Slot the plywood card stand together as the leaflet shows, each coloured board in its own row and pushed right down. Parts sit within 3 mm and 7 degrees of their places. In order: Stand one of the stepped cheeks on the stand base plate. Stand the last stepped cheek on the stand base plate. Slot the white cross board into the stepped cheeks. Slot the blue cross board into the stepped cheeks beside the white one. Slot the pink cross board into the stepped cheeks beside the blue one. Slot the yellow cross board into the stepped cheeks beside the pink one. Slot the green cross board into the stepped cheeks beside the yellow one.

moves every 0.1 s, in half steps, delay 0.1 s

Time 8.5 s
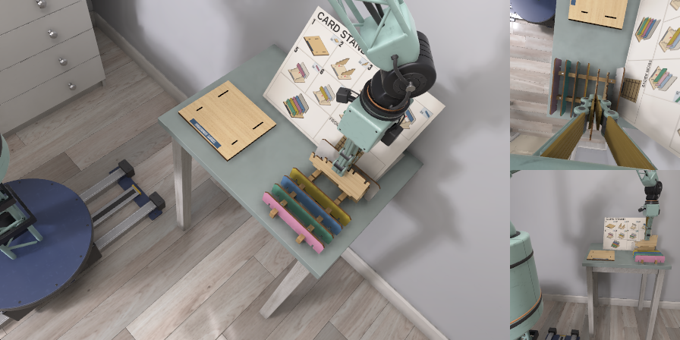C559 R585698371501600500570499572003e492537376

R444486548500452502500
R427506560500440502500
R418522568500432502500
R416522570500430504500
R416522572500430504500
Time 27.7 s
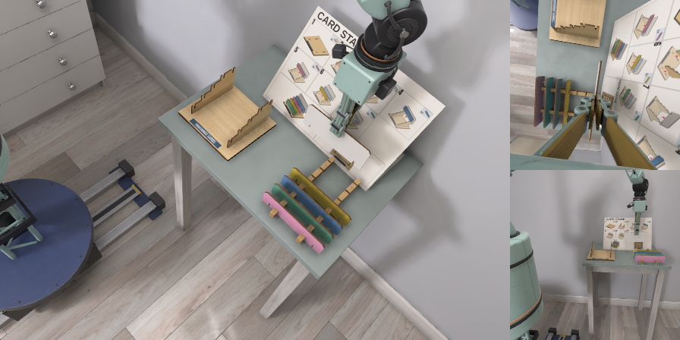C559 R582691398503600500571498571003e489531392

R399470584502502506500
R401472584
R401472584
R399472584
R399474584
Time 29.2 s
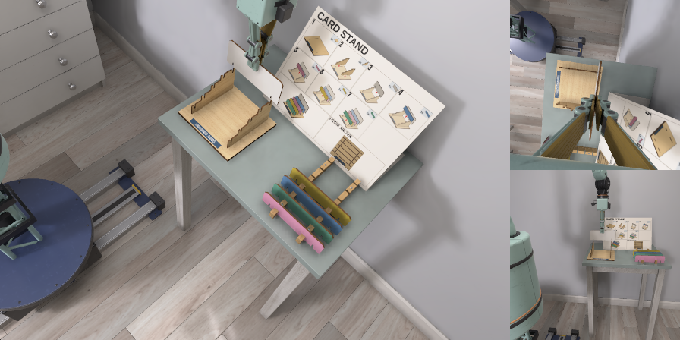C559 R532687441500600501571500570003e466507420

hold
hold
R500510500
R498522500
R500532500
R500532500
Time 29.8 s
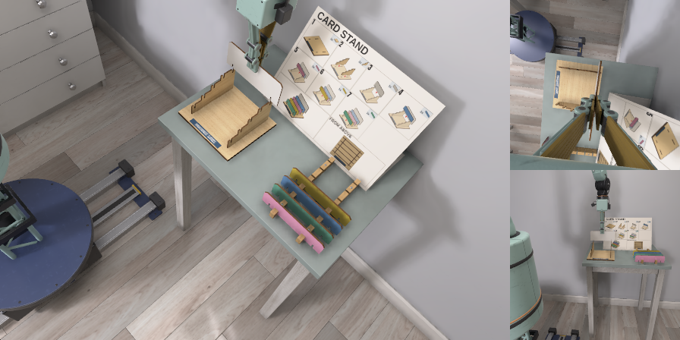C559 R532689441500600501571500570003e467508420

R500526500
R500522500
R500518500
R500516500
hold
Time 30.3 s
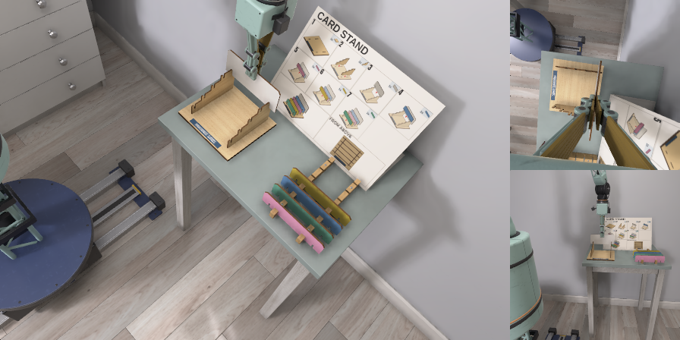C559 R532696441500600501571500570003e471513421

hold
hold
R500502500500502500510
R500502500500500500508
hold
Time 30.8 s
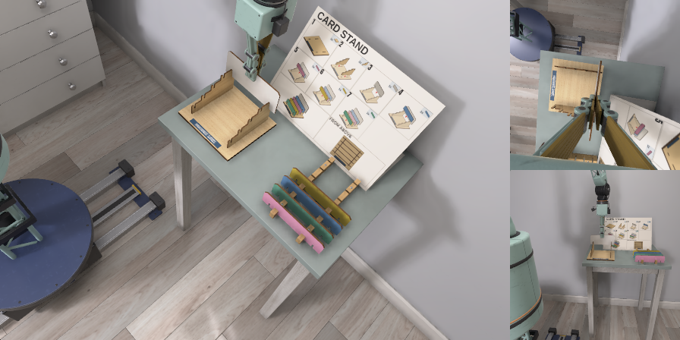C559 R532697441500600501571500570003e471513421

hold
hold
hold
R500492500
R500478500
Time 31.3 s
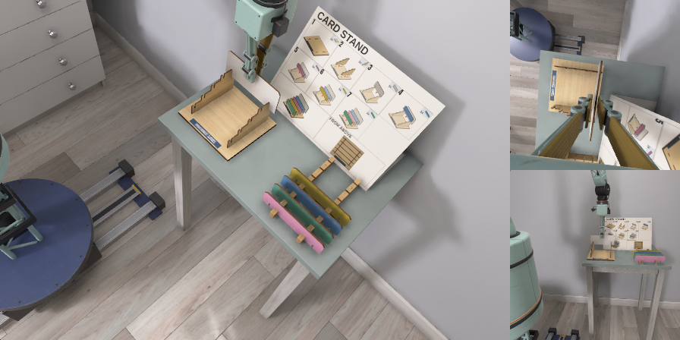C559 R532698441500600501571500570014e471513421

R500458498
R503440492
R512442475
R526458452
R540488427
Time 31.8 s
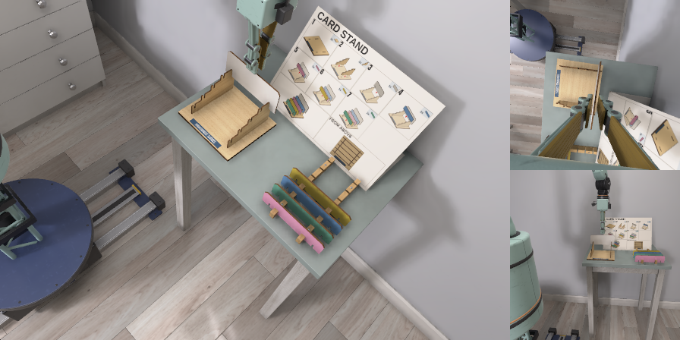C559 R532686439501600501571499570014e466506418

R547512407
R552526396
R555532392
R555530394
R553530394
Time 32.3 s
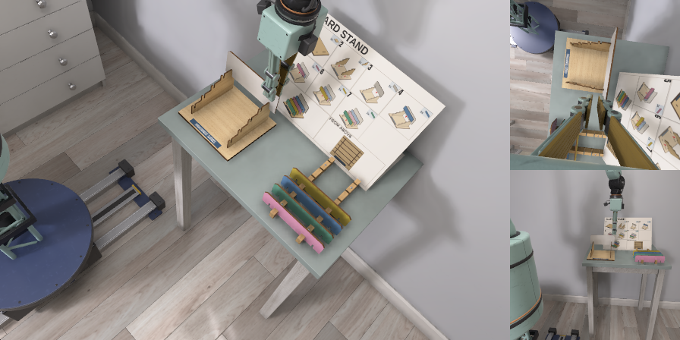C559 R544689415499600501571500570014e473511403

R553532394496500498500
R555532394
R552532396
R553530394
R553532394
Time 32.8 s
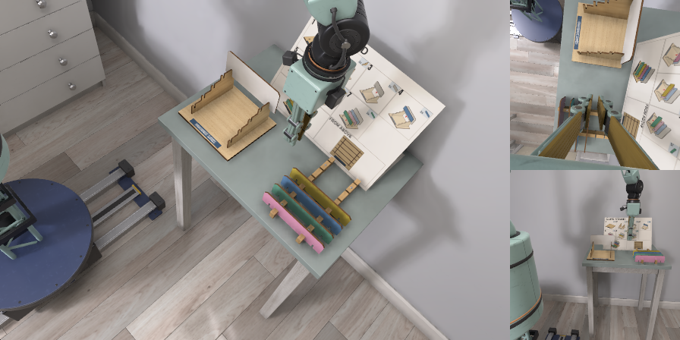C559 R557696391498600501571500570014e483522386

R554534396
R550542404
R541550419
R528550444496498496500
R516544471
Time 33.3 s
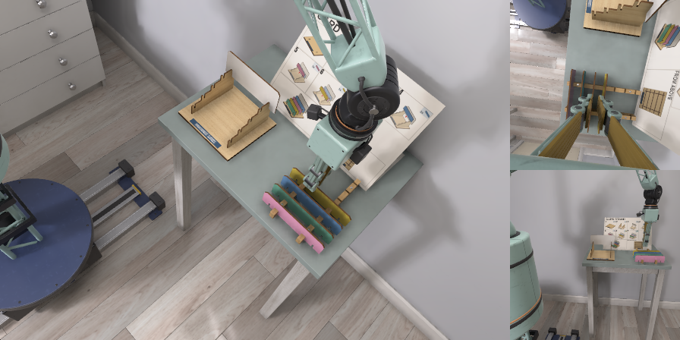C559 R570706363498600501571500570014e491536369

R505528490
R502512498
R500502502
hold
hold
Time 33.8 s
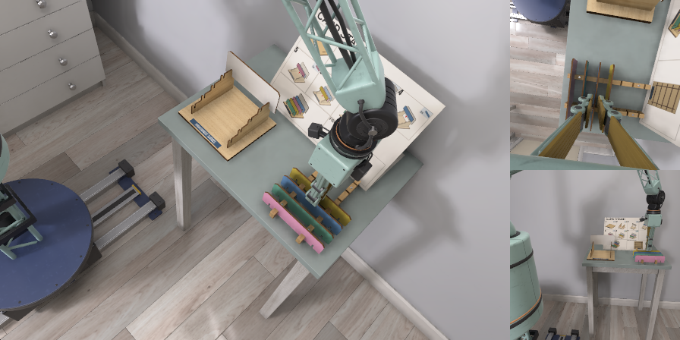C559 R573712359500600500571500571014e493541367

R500500500
hold
R500510500
R500526500
R500536500
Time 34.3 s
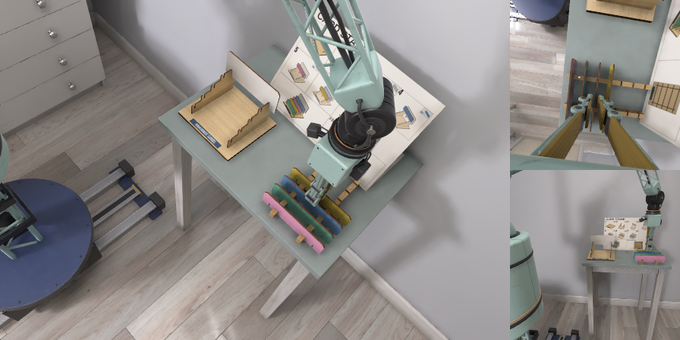C559 R572714359500600500571500571014e493541368

R500536500
R500524500
R500512500
hold
hold
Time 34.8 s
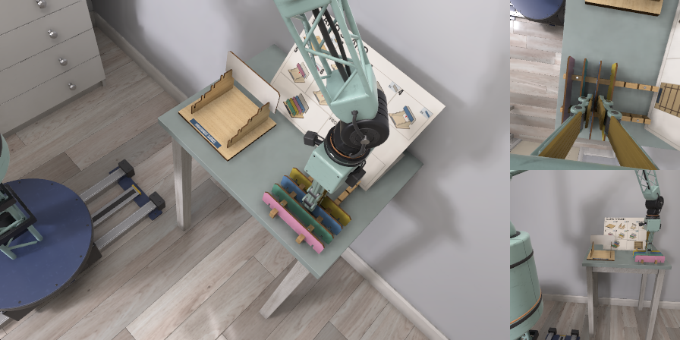C559 R572720359500600500571500571014e496546367

R500500500500500500486
hold
hold
hold
hold
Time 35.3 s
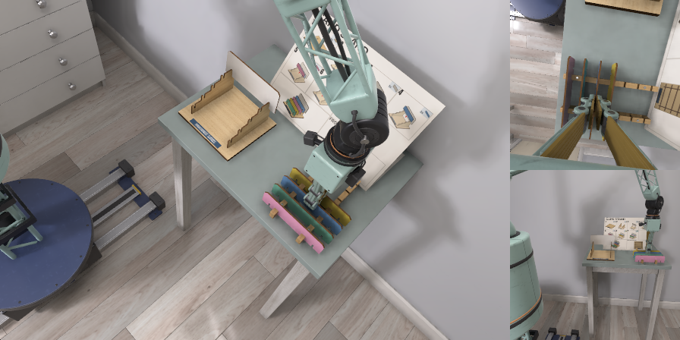C559 R572720359500600500571500571003e496546367

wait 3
R500484500
R500468502
R496448506
R489440517
R472440544
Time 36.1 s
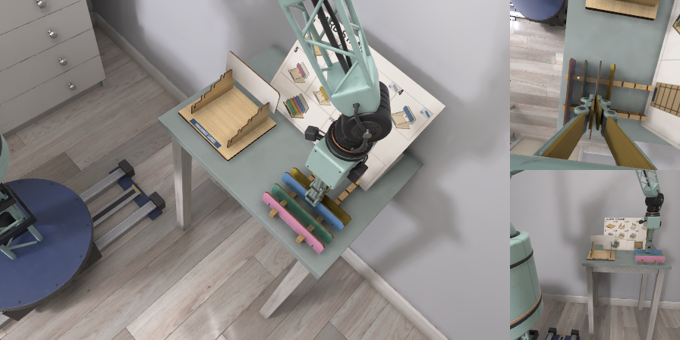C559 R572714359501600500571500571003e494541368

R456444575
R440458598
R436466605
R433472607502502504500
R433472607
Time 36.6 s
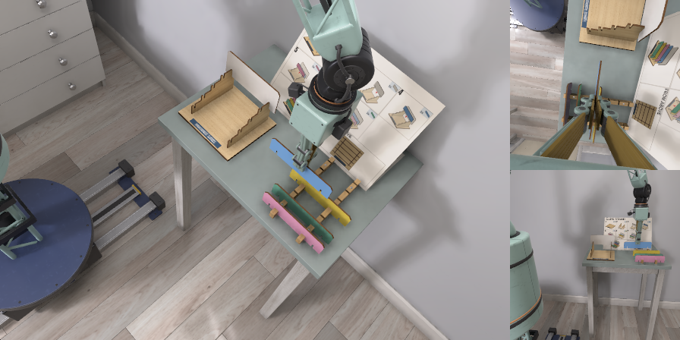C559 R562702375502600499571499571003e485525381

R433472607
R431474607
R433474607
R433474607
R433472609
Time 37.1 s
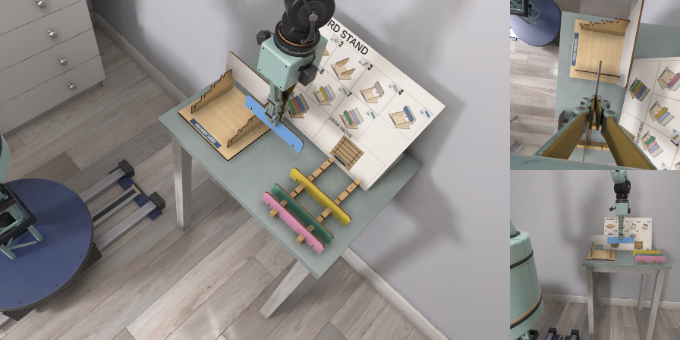C559 R543695406502600499571499570003e475512399

R433478607
R440490598
R450508580
R470522552504502504500
R486528525
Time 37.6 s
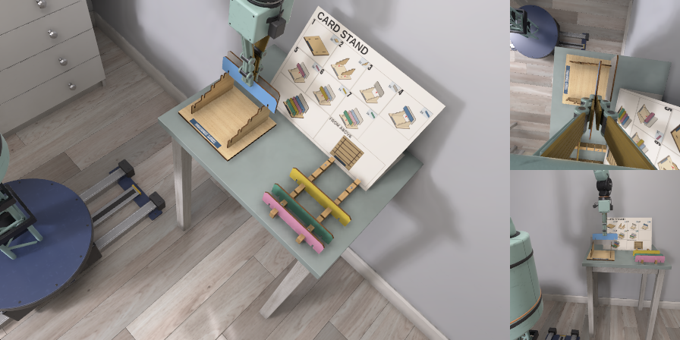C559 R527691431501600499571500570003e466506416

R497522508
hold
hold
hold
hold
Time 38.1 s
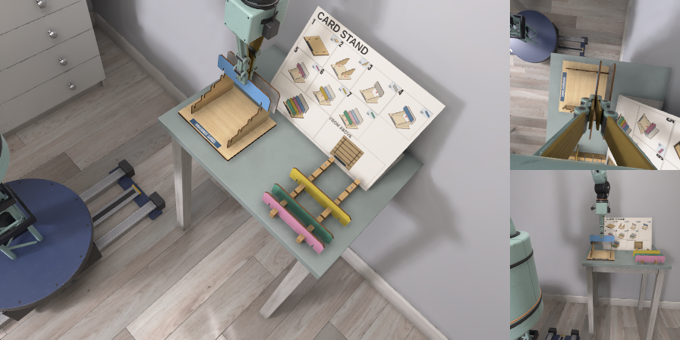C559 R525695434500600500572500569003e468508418

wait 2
R500512500
R500522500500498500500
R502530500500498498500
R500528500
R500526500502500496500
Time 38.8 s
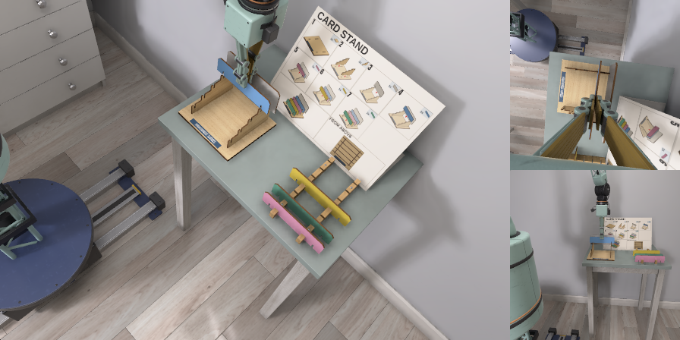C559 R525698434499600500571500570003e470511418

R498524500
R498518498502500496500
R498516498502500496500
hold
R500500500
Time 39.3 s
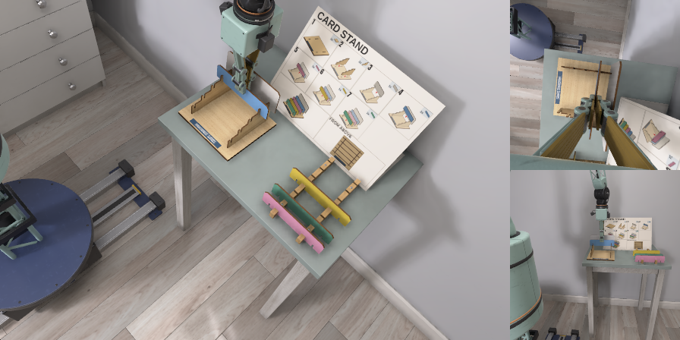C559 R525704434502600502571497570003e473514419

hold
hold
hold
R500500500502500500510
R500500500502500500503
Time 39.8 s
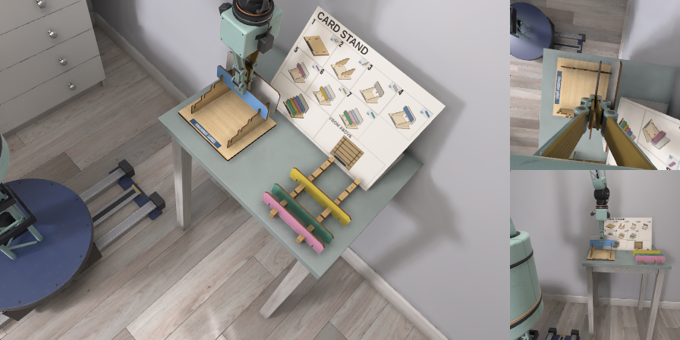C559 R525704434503600502571497570003e473514418

R500498500
R500486500
R500468498
R505450486
R512444469498500502506
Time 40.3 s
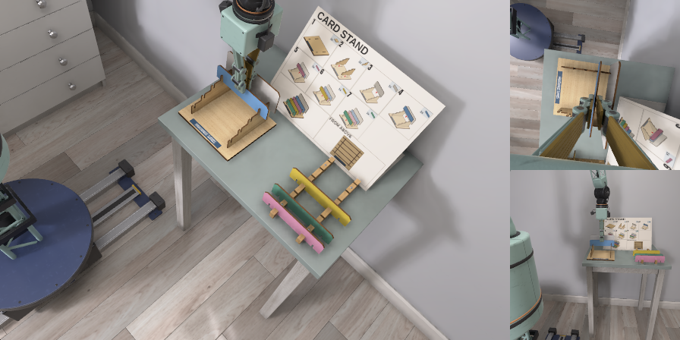C559 R525703434503600503571496570008e471512417

R527462436
R537486407
R545510385
R548516379
R548518377498500500500
